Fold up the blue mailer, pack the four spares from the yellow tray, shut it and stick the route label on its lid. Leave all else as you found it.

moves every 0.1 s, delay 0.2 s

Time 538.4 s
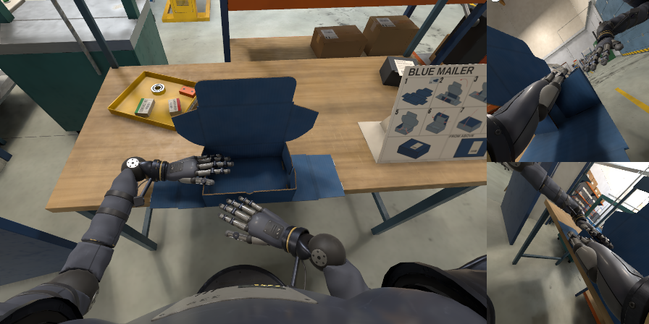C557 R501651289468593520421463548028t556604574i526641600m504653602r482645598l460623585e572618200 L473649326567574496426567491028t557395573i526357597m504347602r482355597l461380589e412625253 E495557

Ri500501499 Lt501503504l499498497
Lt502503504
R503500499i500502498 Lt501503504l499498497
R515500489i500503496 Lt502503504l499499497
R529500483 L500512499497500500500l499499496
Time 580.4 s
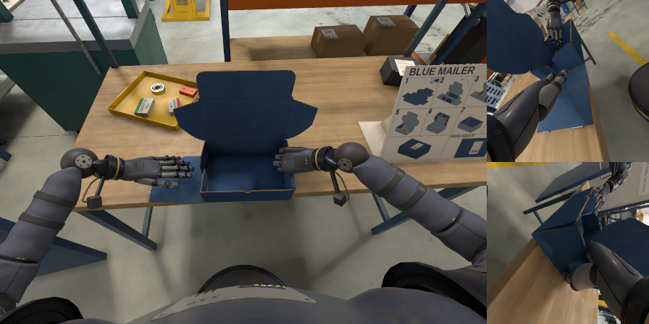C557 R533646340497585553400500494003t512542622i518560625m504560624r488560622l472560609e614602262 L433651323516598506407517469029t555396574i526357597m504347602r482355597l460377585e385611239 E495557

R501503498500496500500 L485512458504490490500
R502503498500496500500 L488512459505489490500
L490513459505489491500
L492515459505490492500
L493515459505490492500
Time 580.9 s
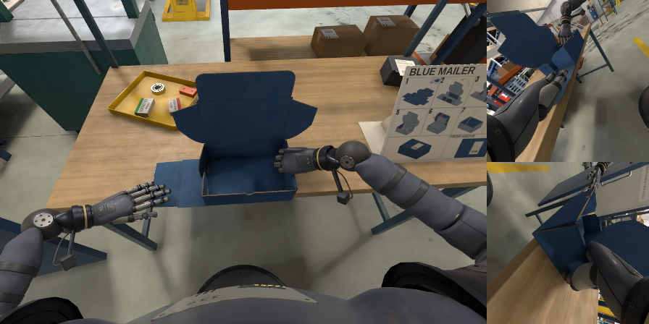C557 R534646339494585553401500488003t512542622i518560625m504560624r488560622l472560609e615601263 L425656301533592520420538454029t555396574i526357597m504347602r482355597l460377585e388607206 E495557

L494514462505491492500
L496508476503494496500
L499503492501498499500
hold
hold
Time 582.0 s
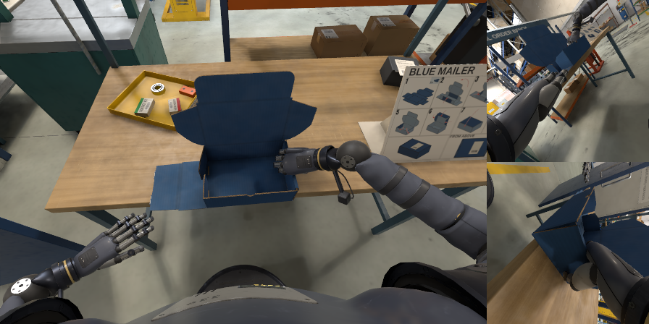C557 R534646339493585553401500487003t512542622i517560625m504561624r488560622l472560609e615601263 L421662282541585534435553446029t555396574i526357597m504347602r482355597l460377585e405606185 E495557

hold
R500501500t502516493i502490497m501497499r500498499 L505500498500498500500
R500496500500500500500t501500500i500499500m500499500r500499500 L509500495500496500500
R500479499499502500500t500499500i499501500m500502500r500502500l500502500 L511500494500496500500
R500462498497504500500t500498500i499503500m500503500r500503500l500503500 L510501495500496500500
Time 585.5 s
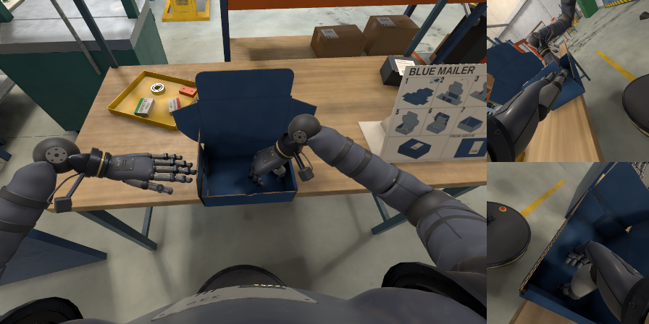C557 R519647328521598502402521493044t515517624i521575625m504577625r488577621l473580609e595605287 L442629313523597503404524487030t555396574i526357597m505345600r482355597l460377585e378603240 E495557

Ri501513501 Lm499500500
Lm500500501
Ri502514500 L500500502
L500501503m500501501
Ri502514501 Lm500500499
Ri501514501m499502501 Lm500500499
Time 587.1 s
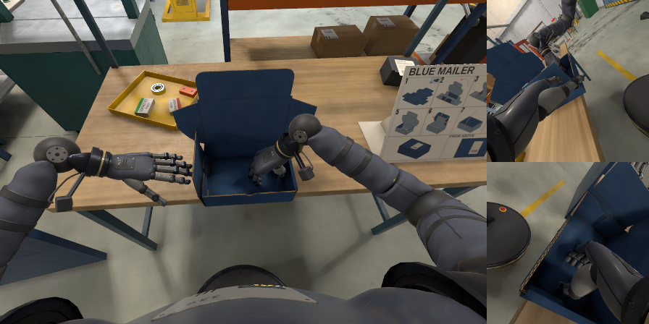C557 R519646328520598502402520493046t515517624i522579625m504578626r488577621l473580609e595605287 L442629313524597504404524487052t576435600i524374613m504362615r484364607l462380588e378603241 E495557

Rm500500499 Lt475522497m500513502r501509503l503505504
Lt490509497m500513501l502505503
Ri500508501m500499500 Lt497491500
Lt500482502
Lt503466503
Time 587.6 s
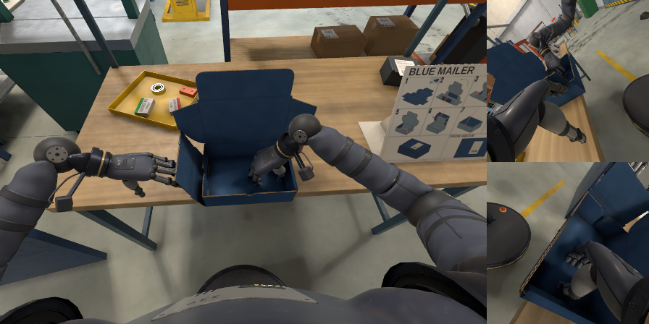C557 R519646328520598501402520493046t515517624i521578626m504578625r488577621l473580609e595605287 L442629313524597504404524487096t518511624i521395624m504396626r487392621l470393601e378603241 E495557

Ri500507501 Lt503469501
Lt503472499
hold
Ri500507500
hold
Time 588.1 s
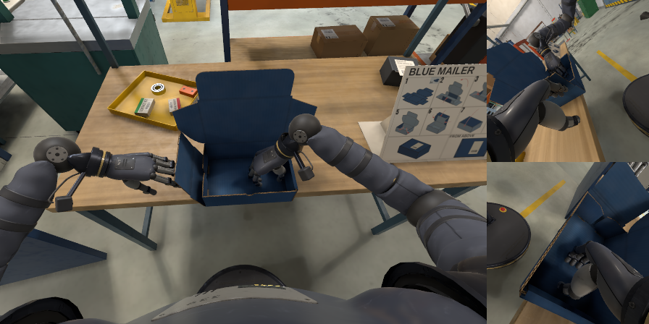C557 R518646328520598501402520493045t515517624i521577626m504577626r488577621l473580609e595605287 L442629313524597504404524487060t520473626i521395625m504400626r487393621l472396602e378603241 E495557

hold
hold
Ri500506501 L509495511501502501500
L518489521502503503500
L523486525503504504500
L523486524503504504500
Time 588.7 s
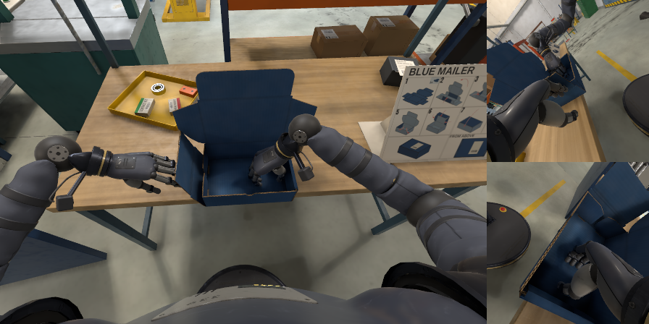C557 R519646328521598502402521493045t515517624i521578625m504577625r488577621l473580609e596606287 L444628315524597504404524488052t521465625i521395625m504400626r487393621l472396602e379604244 E495557

L523487522505503504500
Ri500506501 L524488521507502505500
L525490516512501507500
L525495512516499508500
L523505509517498507500
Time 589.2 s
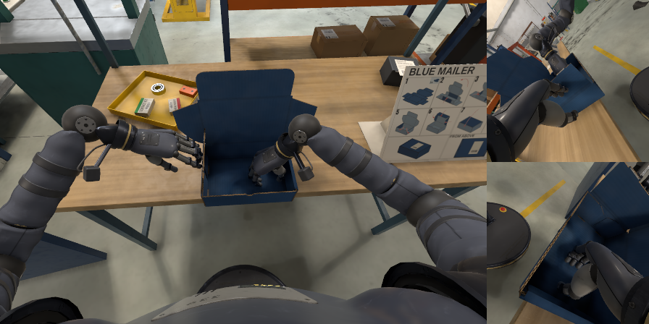C557 R519646328521598501402521493045t515517624i521577625m504577625r488577621l473580609e596606287 L456621327516598511401516496051t521465625i522397625m504400626r487393622l472396602e387605262 E495557

Ri500506501m499500499 L519515509517498507500
L512525508517498507500
Ri500505502 L507531507516498506500
Rm500500501 L505535506512498504500
L504535506508499503500
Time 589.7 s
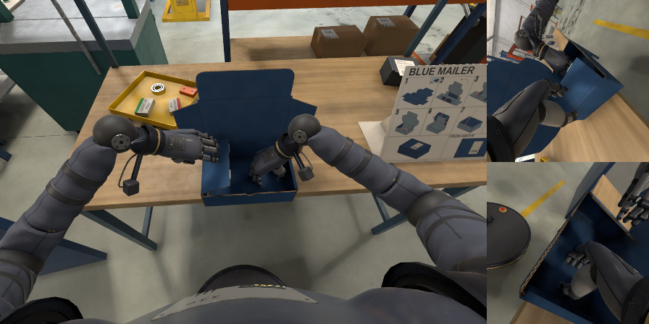C557 R518646328520598501402520493045t515517624i521577625m504577625r488577621l473580609e595606287 L466625333502591541400504497052t521465625i521395625m504400626r487393622l472396602e391609262 E495557

L503536507504499502500
L503534507e510510490
L502522505
Ri500505500
L499502502
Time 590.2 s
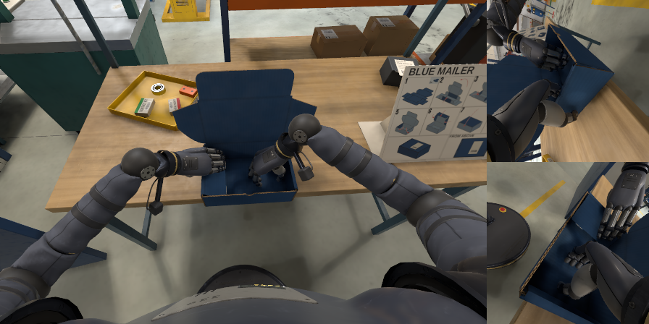C557 R518646328520598501402520493045t515517624i521577626m503577626r488577621l473580609e595606287 L468642336498585553400501495053t521465625i521394624m504400626r487393621l472396602e395615254 E495557

hold
Ri500505500
Li501499500m500510500r500507501
Lm500516500r499516503
Rm501500500 Li501500500r500516503
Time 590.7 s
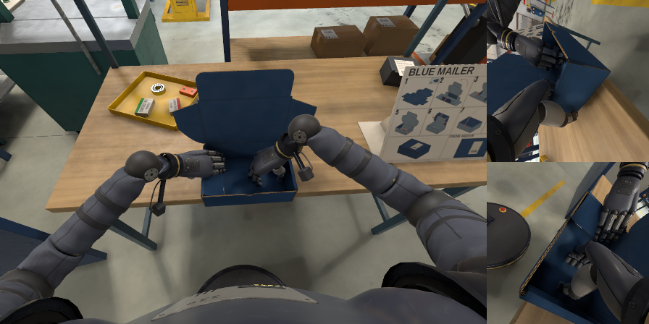C557 R518647328520598501402520493045t515517624i521577625m503577626r488577621l473580609e595606287 L468644336497585553400500495053t521465625i521394624m504399625r487393621l472396602e395616253 E495557

Lr500513501
Ri500504501 Lr500508499
Lr500505499
Lr500505498
Lr500505498
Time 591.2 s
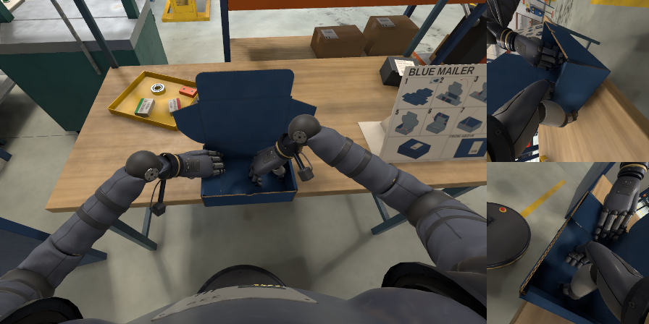C557 R518647328520598501402520493045t515517624i521577625m504576625r488577621l473580609e595606287 L468644336497585553400500495048t521465625i522394624m504410626r487413624l472396602e395616253 E495557

hold
Lr501505498
Lr501506499
Ri500503501 Lr501506499
hold
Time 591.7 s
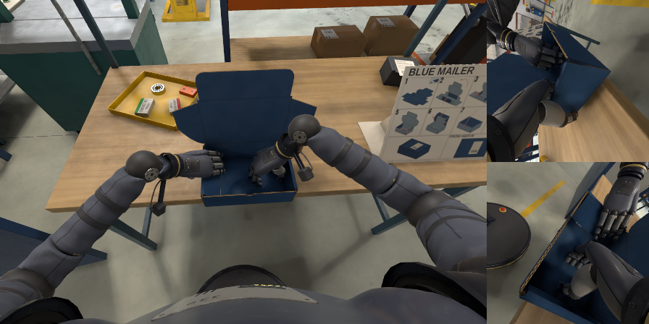C557 R518647328520598501402520493045t515517624i521577625m504576625r488577621l473580609e595606287 L468644336497585553400500495047t521465625i522394624m504412626r487418621l472396602e395616253 E495557

Lt494500500i499507502m500500499r500499501l500502502
Lt494498500i499509502l500503502
Li499508501
Lt498497499
Ri500503502 L500501501500500500500t499497499i500503499m500501500
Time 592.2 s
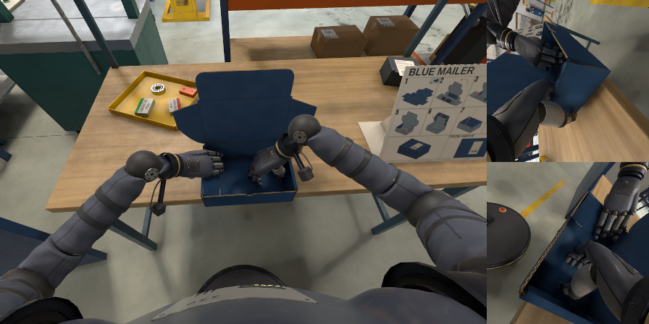C557 R518647328520598501402520493045t515517624i521577625m504576625r488577621l473580609e595606287 L468644337497585553400500495043t517464625i521400626m504412625r488418622l472397603e395616253 E495557

Li500504500
Lt500499500i500504500l500497498
Li500505500m500501500
Ri500504500 Li500499500
Lt500499500i500499500
hold
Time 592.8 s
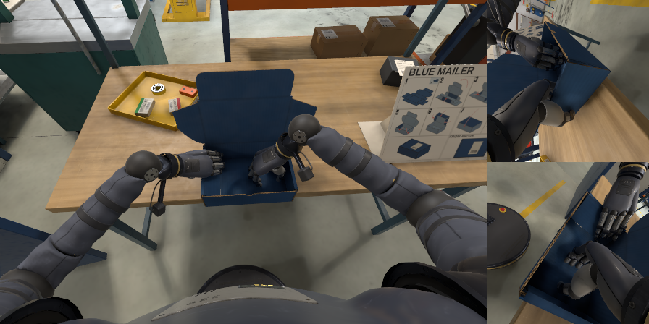C557 R518647328520598501402520493044t515517624i521576626m504576626r488577621l473580609e595606287 L468644336497585553400500495036t515461624i521407625m504411625r488418622l472397603e395616253 E495557

Ri500504500
Lt500499500
hold
Lt500501500
Rm499500500 Lt501491496i500507501m500504500r500496500
Lt503478489i500515501m500508500l500501501
Lt505468482i500522500m500512499
Ri500504501m500501500 Li499518500r500503500
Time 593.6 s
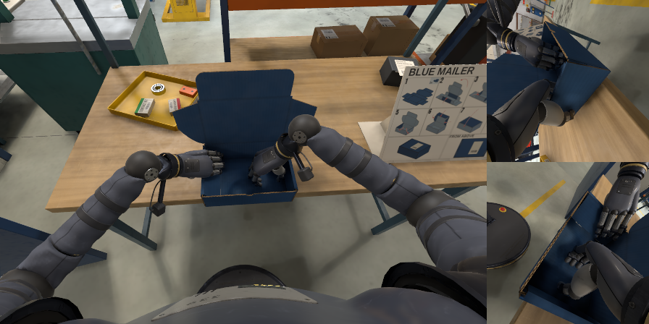C557 R518647328520598501402520493045t515517624i521577625m504576625r488577621l473580609e595606287 L468644336497585553400500495033t515458623i521408626m504412625r488416622l472396602e395616253 E495557

Li499514499m500508499r500505499
Lt504475486
Lr500499500
Rm500502500 Lt504474486i500514499
Ri500506502
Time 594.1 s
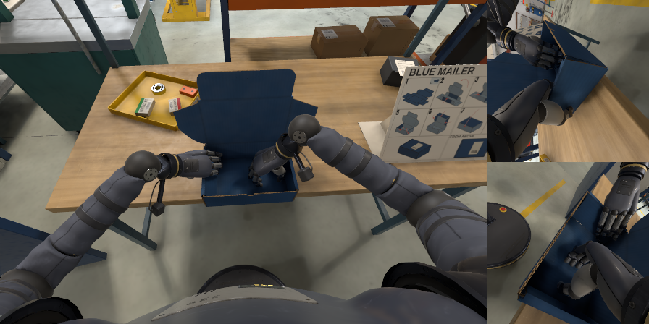C557 R519647328521598501402521493044t515517624i521576625m504576625r488577621l473580609e596606287 L467645337497585553400500495021t515453621i521415626m504418625r488419621l472397603e395616253 E495557

Lm501508498r500504500
Li500506499m500503500r500503500
Ri500507501m500499500 Li500515499m500509501r500502500
Ri500508501
Lm500511501
Ri500509500
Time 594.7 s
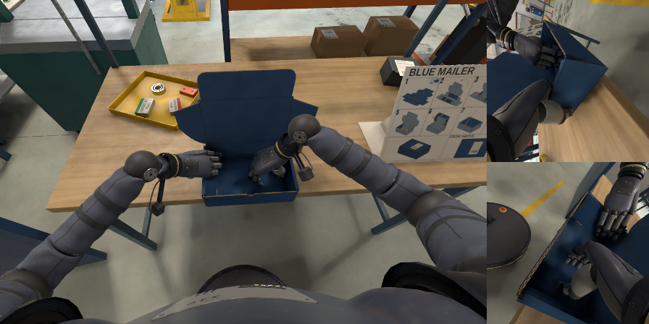C557 R519647328521598501402521493044t515517624i521574626m504577625r488577621l473580609e596606287 L467645337497585553400500495020t516452622i522415626m504417626r488419622l472397603e395616253 E495557

Li499514499
Ri500510500 Lm500509499
hold
Ri500510501
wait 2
Ri500510502m500500501 Lt501497498i500500499m501506497r500504500l500503502
Ri500511502 Lt502490495i500508499m501510497l500509505
Lt503477487i499516498m501514496l501516506
Lt504471482i499517498m500513497l501521504
Lt504470482
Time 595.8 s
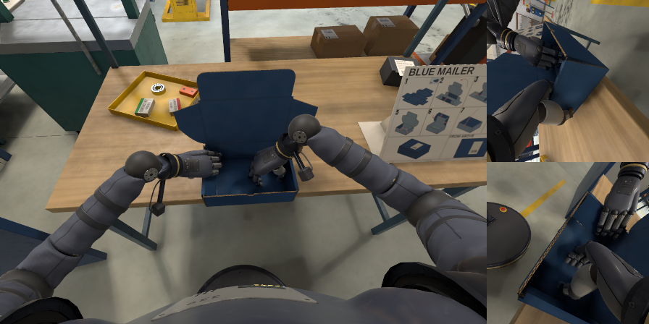C557 R518647328521598501402521493044t515517624i521576626m504577626r488577621l473580609e595606287 L467644337497585553400500495021t516455622i521417626m504420626r488422622l472403606e395616253 E495557

Li500515498
Ri499512500
hold
Rm500500499 Li500509499m500507498r500498500
Li501509501m500509501r500496500
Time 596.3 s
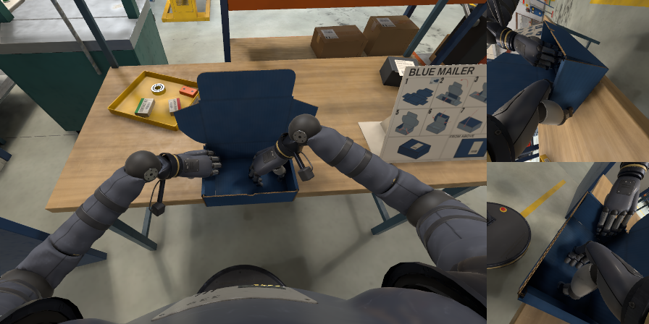C557 R519647328521598501402521493044t515517624i521576626m504576626r488577621l473580609e596606287 L467645337497585553400500495017t516453622i521419625m504422626r488423622l473421609e395616253 E495557

Ri500513501
Li500510500m500510500
hold
Li500510500
hold
Lt504473483
Ri500513500
Ri500514500
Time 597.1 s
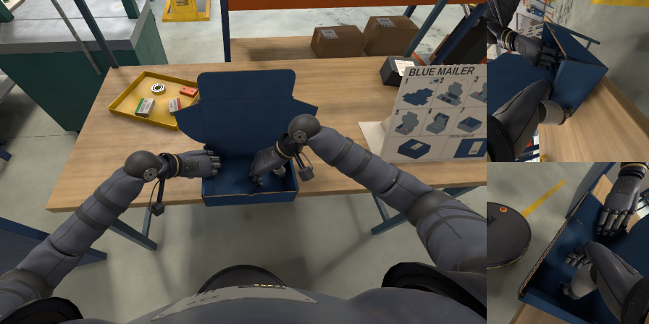C557 R519647328521598501402521493044t515517624i521576625m504576625r488577621l473580609e596606287 L467644337498585553400500495017t516453622i521419627m503422627r488419622l473421609e395616253 E495557

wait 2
Lt501494497i500513498m501507498r500505500l500506500
Lt501491495i499520496m501511496r500513500l500510500
Ri500513501 Lt503477487i499527493m501514495r500513500
Lt504472484i499523494m500511496
Lt504472485i500519496m500507498r500504499
Lt503477488i500513497m500503499r500504499
Lt504476487i500512497m500503500r500505499
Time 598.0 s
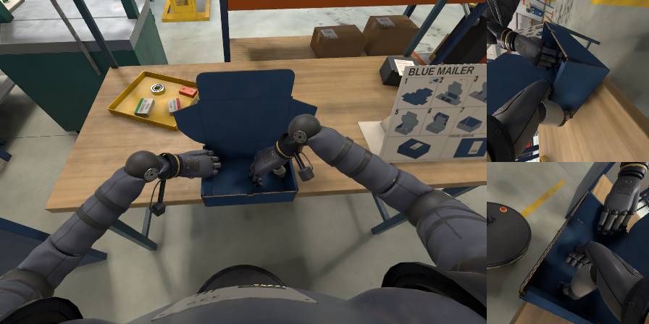C557 R519647328521598501402521493045t515517624i521577625m504576625r488577621l473580609e595606287 L467644337497585553400500495012t516456622i521428625m504429625r488430622l473431609e395616253 E495557

Lt504475485i499513497m500503500
Lt504473483i500507500m500507501r500492500
Ri500513501 Lm500514494r501489500
Li501507500r502489500
Lm501514493r500491500
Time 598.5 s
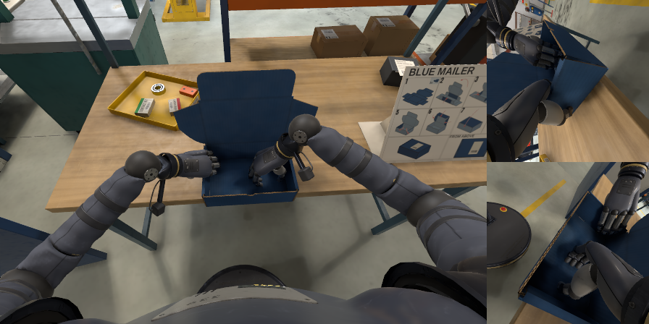C557 R519647328521598501402521493044t515517624i521576625m504576625r488577621l473580609e596606287 L467645337497585553400499494005t515452621i521432625m504431625r487431622l473431609e395616253 E495557

Ri500514502 Lr499496500
Li500507499m501512494r499499500
hold
Lt505475484
Ri500515500
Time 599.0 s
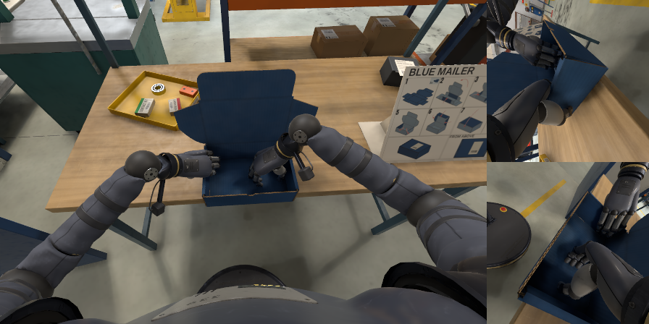C557 R519647328521598501402521493044t515517624i521576626m504576625r488577621l473580609e596605287 L467645337497585553400499495004t515451621i522432627m504433624r488418622l473431609e395616253 E495557

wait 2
Ri499516499 Lt500499499i498513496m500501500r500508500l500507500
Lt502486493i498520493m500505499r500517500
Lt504475485i498525491m500508498r500519500
Lt504474485i499520493m500505498l501500500
Lt505472484l500501500
Ri500514501 Lt505471483i499520493r500506498
